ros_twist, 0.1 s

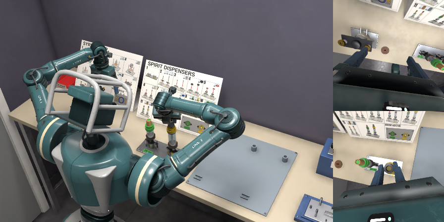R 425 -48 1101, 47 18 -86, 38 -93 1, 26. L 466 333 1122, 0 0 -100, 0 -100 0, 110. Base. Camera -631 -781 2175, 64 45 -62, 53 -85 -7

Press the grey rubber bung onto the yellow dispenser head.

right_twist: {linear: {x: -0.004, y: -0.002, z: -0.003}, angular: {x: -0.02, y: -0.01, z: -0.01}}
right_gripper: {position: 0.023}
left_twist: {linear: {x: 0.000, y: 0.000, z: 0.000}, angular: {x: 0.00, y: 0.00, z: 0.00}}
left_gripper: {position: 0.110}
cmd_vel: {linear: {x: 0.000, y: 0.000}, angular: {z: 0.00}}
